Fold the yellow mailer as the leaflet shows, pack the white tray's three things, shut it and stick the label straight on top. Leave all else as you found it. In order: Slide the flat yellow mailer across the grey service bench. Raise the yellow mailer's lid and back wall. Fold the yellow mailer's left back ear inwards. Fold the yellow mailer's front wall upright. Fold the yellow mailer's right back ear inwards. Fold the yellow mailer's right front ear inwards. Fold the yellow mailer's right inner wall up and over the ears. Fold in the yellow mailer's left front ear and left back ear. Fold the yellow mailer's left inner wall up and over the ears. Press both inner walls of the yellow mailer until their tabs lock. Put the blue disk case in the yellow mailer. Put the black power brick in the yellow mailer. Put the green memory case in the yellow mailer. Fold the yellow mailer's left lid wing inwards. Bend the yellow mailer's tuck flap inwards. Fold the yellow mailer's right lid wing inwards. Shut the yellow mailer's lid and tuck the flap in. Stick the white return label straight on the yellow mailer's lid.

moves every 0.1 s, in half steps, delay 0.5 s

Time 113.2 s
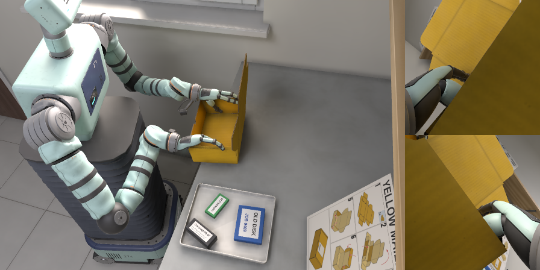C549 R487725421570567476568427494078t525494603i518582606m503589605e414719364 L504725474572569491435571527081t515506603i518411604m504410606e405733532

Rt491499499i497506498m500503499
hold
hold
hold
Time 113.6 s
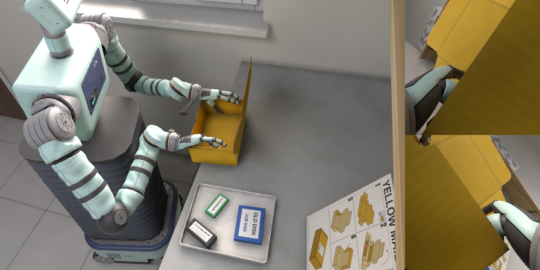C549 R487726422570567476568427495080t521494603i512572608m504609598e414718363 L504725474572569491435571527081t517505603i518411604m504410606e405734531

hold
Lt489500499
hold
hold
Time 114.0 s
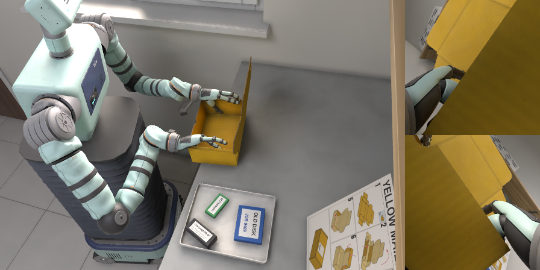C549 R487726422570567475568427495080t520495603i511573607m503614596e414719363 L504725474572569491435571527081t518505603i518411604m504410606e405734531

hold
hold
hold
Lt488501499
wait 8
Lt487500499
hold
hold
hold
hold
L500498506503502497500
hold
hold
hold
hold
Lt486501499
hold
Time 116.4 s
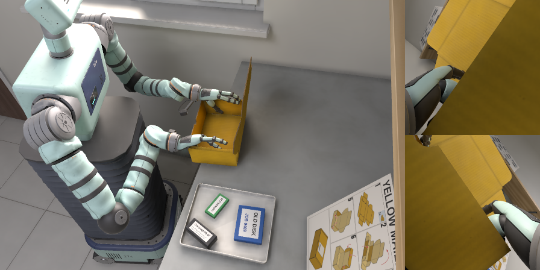C549 R487726422570567475568427495080t520495603i511574607m503614596e414719364 L504725474572569491435571527081t518504604i518411604m504410606e405734531

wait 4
Lt486501498
hold
hold
hold
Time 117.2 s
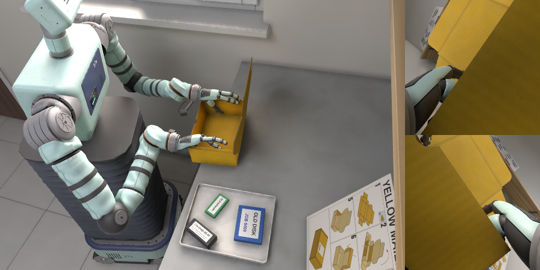C549 R487726422570567475568427495080t520495603i511574607m503614596e414719364 L504725474572569491435571526080t518503604i518411604m504410606e405734531

hold
Lt487501499
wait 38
R501498496499502499500t495499500i499502500m500502500 L503498506503498500500
R503500497499504499500t499500500i500501500m500501500 L504498504503492500500e508498497
R501500499500504497500t500499500m500499500 L504498504503490500500
R501500499500504497500t500498500i499502500 L504498504503492500500e510500495
R503502497500504503500t499497500 L503500503503494506500e519496504
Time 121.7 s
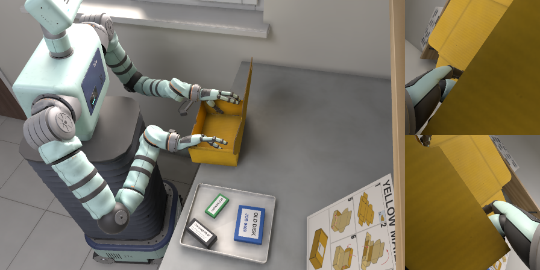C549 R487726422570567475568427495080t520495603i511575607m503614596e414719364 L504725474572569491435571527081t518504604i518411604m504410606e405734531

R504502498499502510500t499496500 L504500504505498510500
R504502498499502513500t498494500i499504499m500496502 L504500504506500511500e526492510
R504500496502502513500i499505499 L503502503506500511500
R506502497502502513500t497495499 L504502501506500511500e523494505
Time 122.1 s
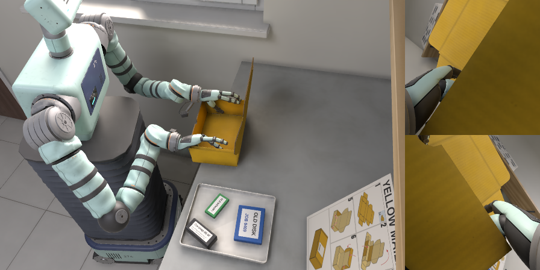C549 R488726422570566473567426493080t521495603i512575607m503614596e414720366 L505725474572569496433571523081t516504604i518411604m504410606e405734528

R506502497502502513500t496495498i498504499 L506502503505500513500m499503500
Ri498503499 L504502504505500510500m499504501
Rt495494497 Lm499506501
Ri497501499 Lt491502498m499508502
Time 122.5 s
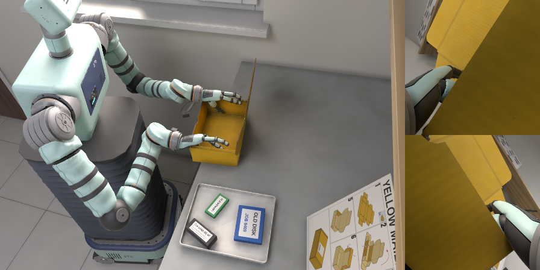C549 R488727422565570472572431492080t522491604i513576607m503612597e415720367 L506726474567574499428566522081t515503604i518411604m504408605e410733529

Rt496495497
Rt496496498 Lt492501499m499509503
R500500497500500503500t496497499 L500502506t492501499m499510503
Ri498501499 Lm499511503
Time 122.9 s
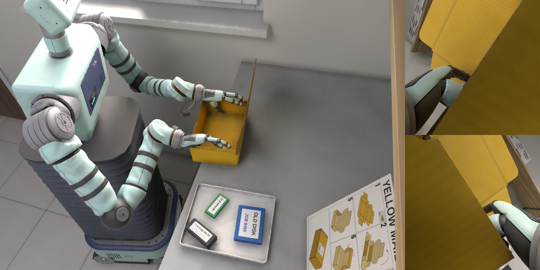C549 R489727422560575472576436491080t521491603i513580607m503610598e415721368 L506726473563577501425561524081t514503604i518411604m504406604e412732528

Rt496499500 Lm499512503
Lt493502499m499513503
Lm499514502
Rt496501500
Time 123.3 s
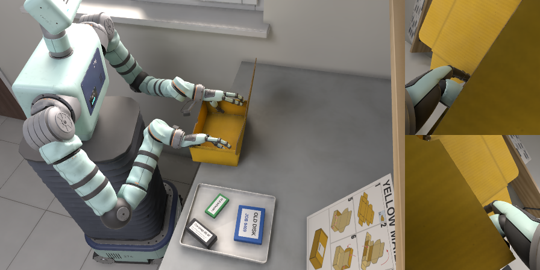C549 R489727422560575472576436491080t521490602i512579606m503610598e415721368 L506726473563577501425561524081t514504603i518411604m504406604e412732528

Rt497502500 Lt493501499m499515502
Rt497504501
Lm499516502
Rt496503501i498501500
Rt496502500 Lm499517502
Rt496501500i498500500
Lm499518502
Rt496501500i498498500 Lm499519502
Ri498498500
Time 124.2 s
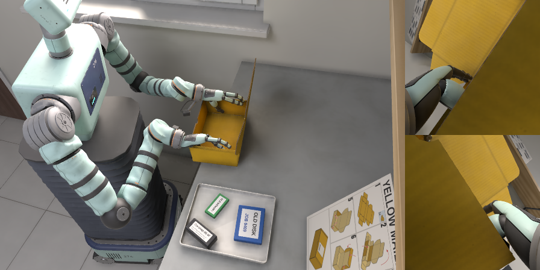C549 R489727422560575472576436491080t520492602i512579606m503610598e415721368 L506726473564577501425562524081t514505603i518411604m504407605e412732528

Ri498498500 L500504506m499520502
Rt496500500i498498500
Lm499520502
Lm499521502
Rt497500500
Lm499522501
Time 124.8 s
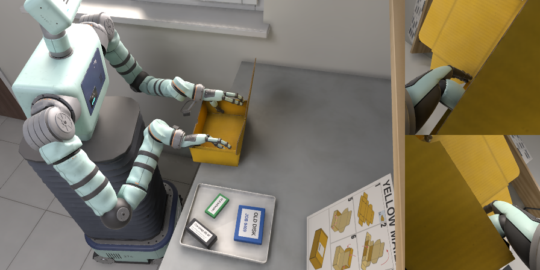C549 R489727422560575472576436491080t520493602i512579607m503610598e415721368 L506725473564577501425562524081t515505603i518411604m503408605e412732528

hold
Rt498500500
Lm499522501
Lm499523501
Rt498500500
hold
Lm499524501
Rt499500500
hold
hold
Ri497499499 Lm499525501
Rt499500500
hold
Lm500525501
Rt499500500
Ri497500499 Lm500525501
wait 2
Rt499500500
Rt499500500 Lm500526501
Rt500500501
Rt501500500i497501499
Rt500501500
Rt500501500
Ri497502498 Lm500526500
hold
Ri497502498
Ri496503498
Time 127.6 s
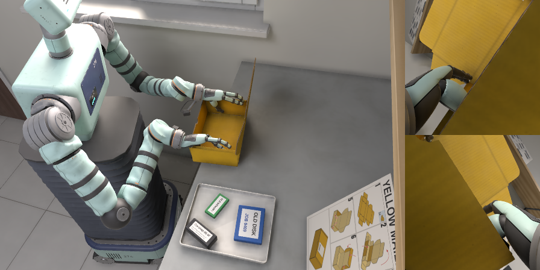C549 R489727422560575473577436492080t522493603i512579607m503610598e415721368 L506725473564577501425562524081t514506603i518411604m504410605e412732528

hold
Rt500499500
hold
Ri497504498
hold
hold
Ri496504498
Lm500527500
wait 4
Ri496504498
hold
Ri497505497
Lm499527499
hold
hold
R500498497
Rt501500500
Lm500527499
Ri496504498
Ri496503498
Ri496503498
Ri496503498 Lm500526500
Rt497498501i496503498
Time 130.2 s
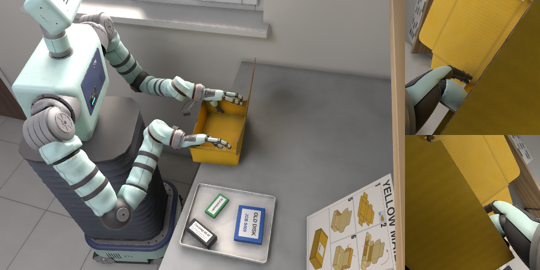C549 R489727422560575473577436492080t523493603i512581606m503610598e415721368 L506725473564577501425562525081t514506603i518411604m503410605e412732528

Rt498497500i496503498
Rt497497499i496503498
Rt496496498i496503498
Rt497497498i496503498
Rt498498499i496503498 Lm501526500
Rt498500500i496503498
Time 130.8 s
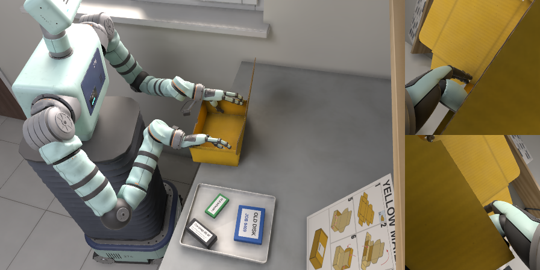C549 R489727422560575473577436492080t523493603i512580606m503610598e415721368 L506725473564577501425562524081t514506603i518411604m503411605e412732528

Rt499502501i496503498
Rt498503501i496503498 Lm500526500
Rt497502500i496503498
Ri496503498
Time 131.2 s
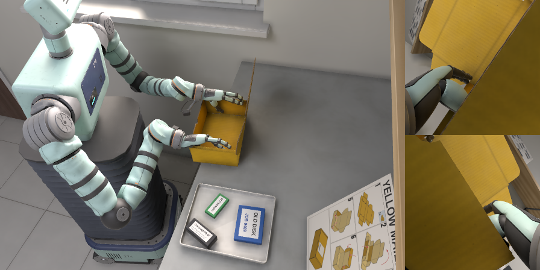C549 R489727422560575473577436492080t521491602i512580606m503610598e415721368 L506725473564577501425562524081t514506603i518411604m503411605e412732528

hold
Rt492497501i507510497m500480507
Rt490497501i508512497
Rt489498500i508513496
Rt487499499i503505498m500487503 Lm500525500
Rt486499498i499500500m500486503
Rt485500499i498498501m501485504
Rt485500499i499500500m501484504
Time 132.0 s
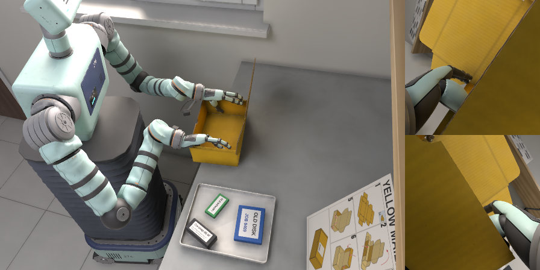C549 R489727422560575472576436491080t520492603i514584606m504601602e415721368 L506725473564577501425562524081t515507603i518411604m503411605e412732528

Rt484501499m502483504
Rt483502498m502481503
Rt482502498m502480503 Lm500525501
Rt481503498m502479503
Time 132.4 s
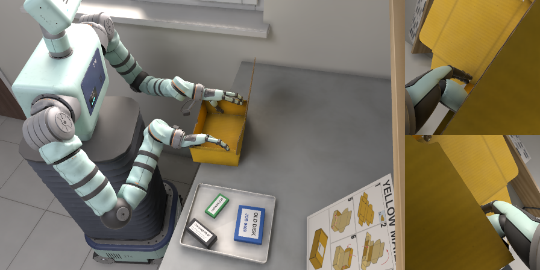C549 R489727422560575472576435490080t519491603i518589604m502598603e415721369 L506725473564577501425562524081t515506603i518411604m503411605e412732528

Rt483503499m503478503
Rt482504499m503477503
Rt481505499m503476503 Lm500524501
Rm503474502
Rm503474502
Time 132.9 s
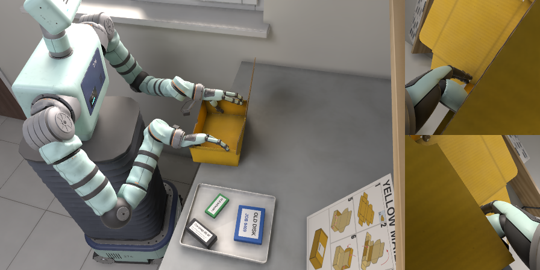C549 R489727422561574472575435489080t518490603i518589604m502596604e415721369 L506725473564577501425562524081t515506603i518411604m503411605e412732528

R498504496t482505499m503473502
Rt483505499m503472502 Lm500524500
Rm503471501
Rt483505499m502470501
Rt484506499m502469501
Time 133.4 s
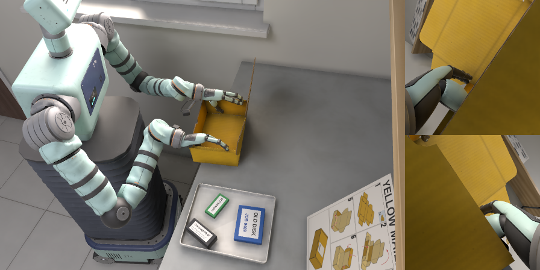C549 R489726422561574472575434489080t518490603i518589604m503595604e415721369 L506725473564577501425562524081t515506603i518411604m503411605e412732528

Rm502468501
Rt485506500
Rt484506500m502467500 Lm500523500
Rt485506500 Lt492499499
Rt486506499m502467499
Rt487505499m502466499
Rt488505500
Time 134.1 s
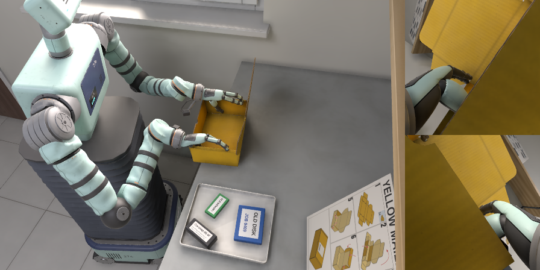C549 R489726422561574472574434489080t519490603i518589604m503594604e415721369 L506725473564577501425562524081t515506603i518411604m503411605e412732528

Rt488504500m502466499
Rt489504499m501466499
Rt490503499m501465499
Rt491503499
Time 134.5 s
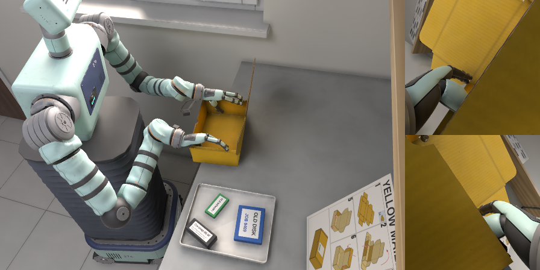C549 R489726422561574472575434490080t519491603i518589604m503593604e415721369 L506725473564577501425562524081t515506602i518411604m503411605e412732528

hold
Lm500522501
Rm501465498
hold
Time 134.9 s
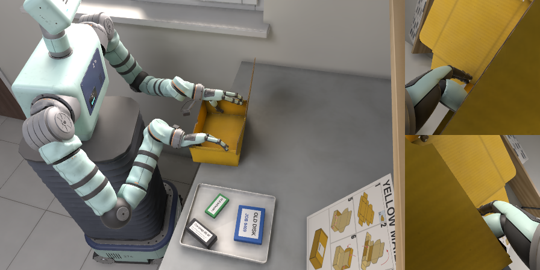C549 R489726422561574472575434490080t520491603i518589604m504592604e415721369 L506725473564577501425562524081t515506602i518411604m503411605e412732528

hold
Lt492499500
hold
hold
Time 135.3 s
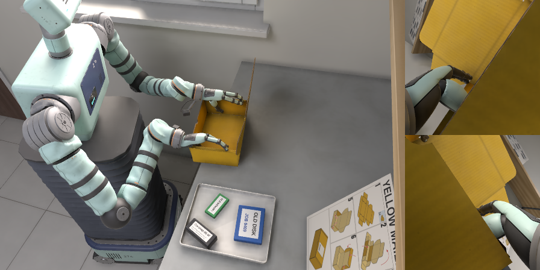C549 R489726422562574472575434490080t520491602i518589604m504591605e415721368 L506725473564577501425562524081t515506602i518411604m503411605e412732528

hold
Rm501466499 Lm500522500
hold
hold
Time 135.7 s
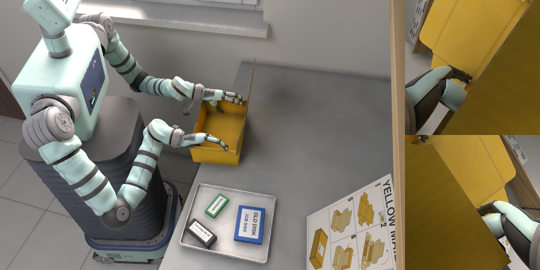C549 R489726422562574472574434490080t520492602i518589604m504590605e415721368 L506725473564577501425562524081t515506603i518411604m503411605e412732528

hold
hold
Rm500467499
Lm500521501
hold
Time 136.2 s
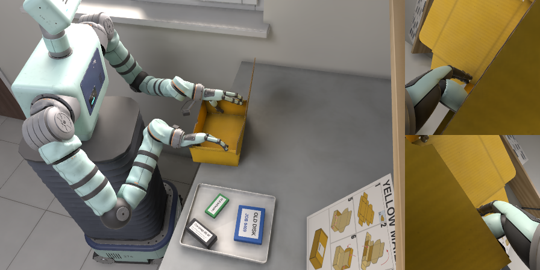C549 R489726422562573472574434491080t520492602i518589604m503590605e415721368 L506725473564577501425562524081t515506603i518411604m503411605e412732528

hold
hold
hold
hold
hold
hold
Rm501467499
hold
Lm500520501
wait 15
Lm500519501
hold
hold
hold
hold
hold
hold
hold
hold
hold
hold
Rm501468499
hold
hold
hold
hold
L499508507499500499500
R500510497500502508500 L496506507497502492500
R501510499m501468500 L496504507497502489500m499518501
L496502507497500489500
R500512500500500508500 L498502509498494490500m499513500e489502503
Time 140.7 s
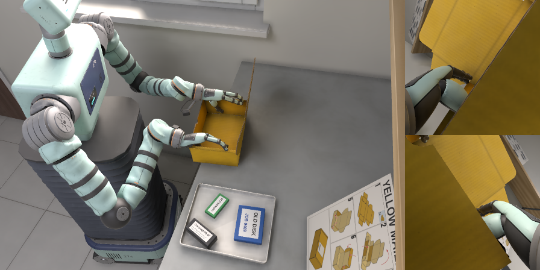C549 R489726422562574472574434491080t520492602i518589604m503590605e415721368 L506725473564577501425562524081t515506603i518411604m504411605e412732528

R500512500500502508500 L499502507500490494500m499511500e494502497
R501512499500502511500 L502504507501492501500m499508500
R501514499502500515500t492502500 L505508507503496508500m498506500e514496505
R504516498502498515500 L506510505503500511500t492500499m498505500
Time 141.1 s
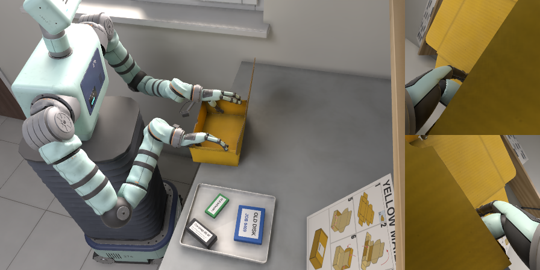C549 R489725422561574471574434490080t519492602i518589604m504589605e416721369 L505725474570571498431569522079t515505603i518411604m504416606e409733530

R506518497502500515500m501469499e504496498 L507510504503500514500m498505501
R506520497502500518500 L510512504505500515500m499505501
R508522497502500518500 L511514502505500515500m499505502
R510524495502500518500 L513516504503498517500m500506502
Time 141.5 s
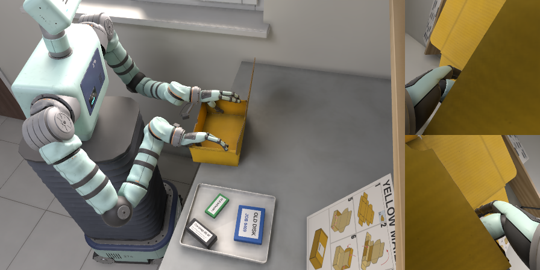C549 R489725422559575471576436489080t518493603i518589604m504590605e416722371 L505725474571570502431569519078t515504603i518411604m504416606e409733529

R510526495502500518500 L514516502503500517500m501507502
R511526494504498520500 L514518502505500518500e520496499
R514528494504498523500 L514518502505500518500m502511503e523494502
Rm502467500 L514518502e517496502
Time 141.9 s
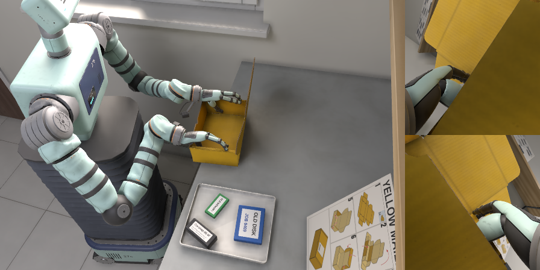C549 R489725422556578471578439488080t517494603i518589604m503590605e417721371 L505725474566575503426564521080t515503603i518411604m502411605e412732529

Lm503515504
Rt493500499 Lt491502499m504517504
Lm504518504
Rm503469500 Lm504519504
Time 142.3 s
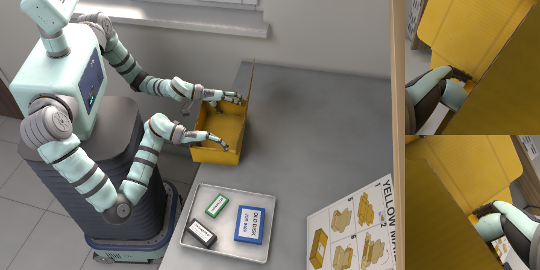C549 R489725422553580471581442488080t517494603i518589604m503590604e417721372 L505726474560580505421558521081t515503603i518411604m500405604e415731528

Lm505520503
Rm503469501 Lm505521503
Lm505522503
L513518501505502510500m505523503
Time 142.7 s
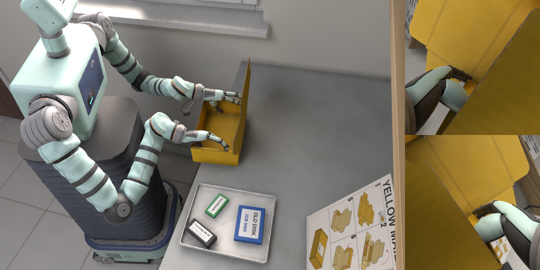C549 R489725423553580471581443488080t517494603i518589604m502590604e417722372 L505726474560580505421558521081t515503603i518411604m500405604e415731528

Lm505524503
Rm503470501 Lm505525503
Lm505525503
Lm505526503
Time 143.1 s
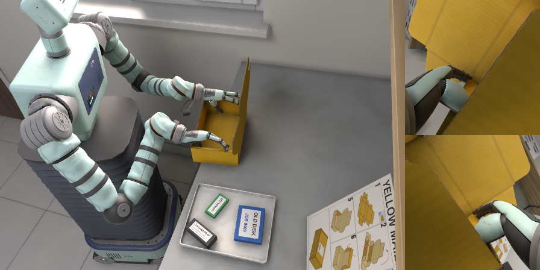C549 R489725422553580471581442488080t517494603i518589604m503590604e417722372 L505726474560580505421558520081t515504603i518411604m502405604e415731528

Rm503470502 Lm505527503
Lm505528502
hold
Lm505529502
Lt489500499m505530502
Lm505531502
hold
Lm504532501
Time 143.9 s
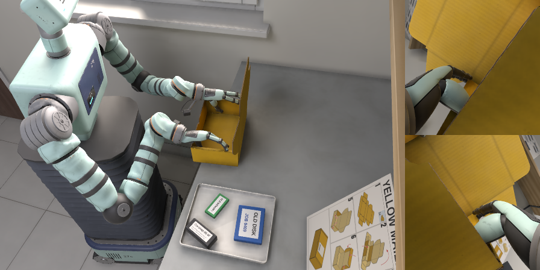C549 R489725422553580471581442488080t517494603i518589604m503590605e417722372 L506725474560580505421558520081t516505603i518411604m503407604e416731527

hold
Lm504533501
Lm504534501
L508522500
Lm504535500
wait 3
Rm504470502 Lt488500499
Lm504536499
hold
Rm502469501 Lt488499499
L508522500
hold
Rm502468501
hold
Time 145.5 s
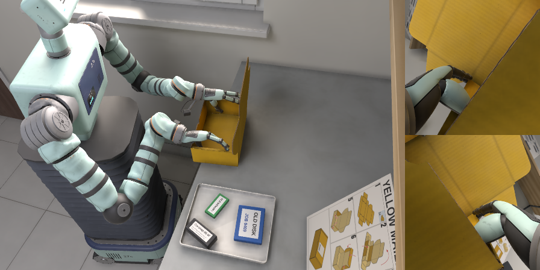C549 R489725422552580471581443488080t517494603i518589604m504591605e417722372 L506725474560580505421558520081t516506603i518411604m503408604e416731527

Lm504536499
Rm501468500
hold
Rm501467500
Lt487499499
Lm504536498
hold
R508526494502498510500 L507520501503506506500
R505522494502496504500 L503516503501508501500m505536498
R503516494501494501500 L500512506501510496500m504535498
R501512496500494500500 L499508507500514492500
R504508493498496496500m501469499 L511508502501514493500m500530498
R508506488497498494500 L532508492501512496500m499523498
R520506481497502497500m500473498 L548500484500512497500m499504500
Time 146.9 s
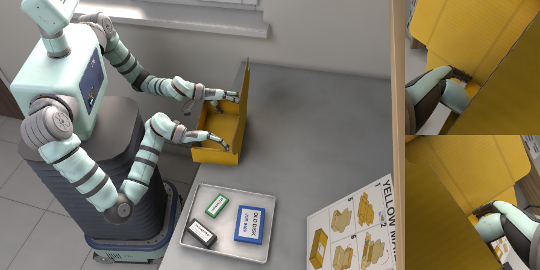C549 R489725422554579471580441488080t517494603i518589604m504591605e417722371 L506725474562578504423560520081t516507603i518411604m504410604e415732529

R534508472499508501500m499477498e514486491 L553498478501512499500m500497502
R538510467499510504500m499481498e517486494 L551500477503512500500m499492502
R537512466500510506500t488504500m499484499e514488497 L547500478503510500500m499488502
R527512473500506506500m499486499 L533500487503506500500m499486502
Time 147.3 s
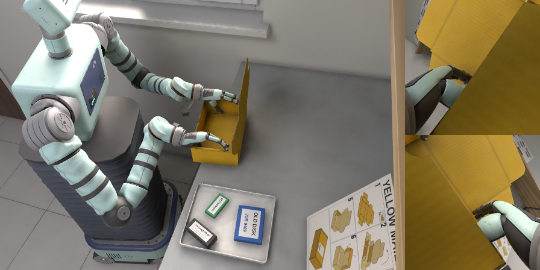C549 R490725422560575472576435491080t520492602i518589604m505584607e416720368 L507725473567574498429566525070t515507603i519412605m508438604e416731533

Rm499488500 L515500498m498485501
Rm498489500 Lt490501499m498486500
Rt488503500m498491500 L503498506m497484499
Rm498492500 Lt491501499m497485498
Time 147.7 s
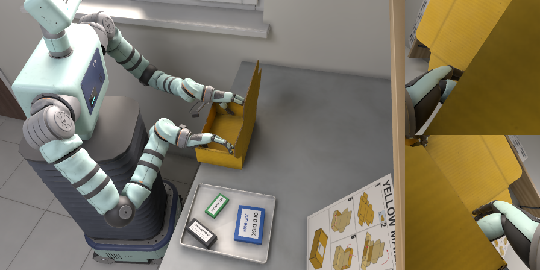C549 R497724418561573468573433486080t523491602i518589604m505579606e420718368 L517725468568573492432566530069t513505603i518411604m507436605e426726532

R502510491499500504500m498494501 Lm497487497
R502510491m498495501 Lm497492498
Rm498496501 Lm498498499
Rm499497501 Lm499503501
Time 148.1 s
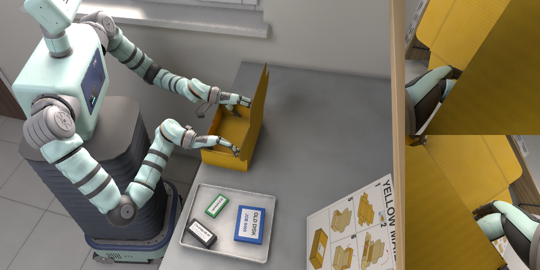C549 R499724416560573468573434484080t523492602i518589604m505581606e420718368 L520725466567573491432566531075t513503604i518411604m507421607e427726531

Rm499498501 Lm500504501
Rm499499500
Rm499500500 Lm501502500
Rm499500500
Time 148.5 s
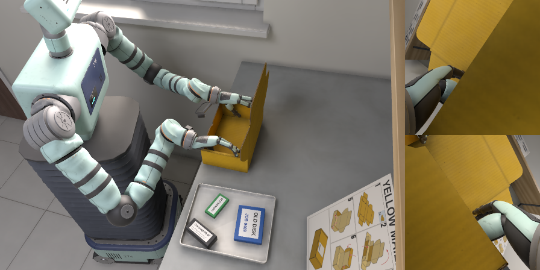C549 R499725416559574468573434484080t522493603i518589604m503583606e420718368 L520725466567573491432566531081t515504604i518411604m503406604e427726531

Rm499500500
Rm500501500
Lm500501501
Rm500501500
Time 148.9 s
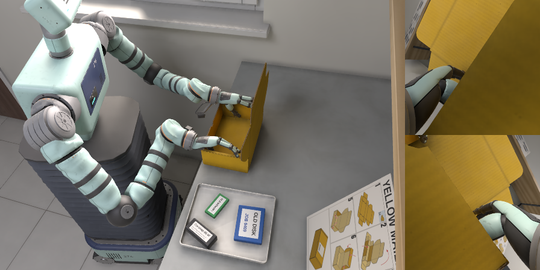C549 R499725416559574468574434484080t522494603i518589604m503585606e420718368 L520725466567573491432566531081t516504604i518411604m503409605e427726531

Rt489499499
Rm500501500
hold
hold
Rm501500500 Lt489500499m499501500
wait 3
